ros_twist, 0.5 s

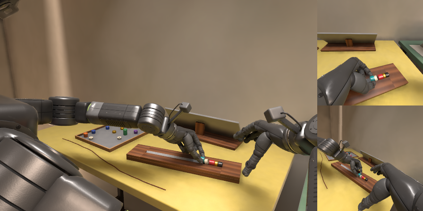R 546 -292 134, 1 58 -81, 81 47 35, 96, tips 15 -12 123, 21 106 124, 4 106 125, -13 107 122, -28 104 102. L 621 -142 39, 13 -59 -80, -97 -25 3, 6, tips 15 -32 124, 15 -61 125, 6 -44 71, -10 -40 63, -21 -39 57. Base. Camera -7 -450 407, 76 59 -27, 61 -79 0

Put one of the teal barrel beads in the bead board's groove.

right_twist: {linear: {x: 0.000, y: 0.000, z: 0.000}, angular: {x: 0.00, y: 0.00, z: 0.00}}
right_gripper: {position: 0.096}
right_thumb: {thumb_x: 0.000, thumb_y: 0.000, thumb_z: 0.000}
right_index: {index_x: 0.000, index_y: 0.000, index_z: 0.000}
right_middle: {middle_x: 0.000, middle_y: 0.000, middle_z: 0.000}
right_ring: {ring_x: 0.000, ring_y: 0.000, ring_z: 0.000}
right_little: {little_x: 0.000, little_y: 0.000, little_z: 0.000}
left_twist: {linear: {x: 0.001, y: -0.004, z: -0.001}, angular: {x: 0.00, y: 0.00, z: 0.00}}
left_gripper: {position: 0.002}
left_thumb: {thumb_x: 0.000, thumb_y: 0.000, thumb_z: 0.000}
left_index: {index_x: 0.000, index_y: 0.000, index_z: 0.000}
left_middle: {middle_x: 0.000, middle_y: 0.000, middle_z: 0.000}
left_ring: {ring_x: 0.000, ring_y: 0.000, ring_z: 0.000}
left_little: {little_x: 0.000, little_y: 0.000, little_z: 0.000}
cmd_vel: {linear: {x: 0.000, y: 0.000}, angular: {z: 0.000}}
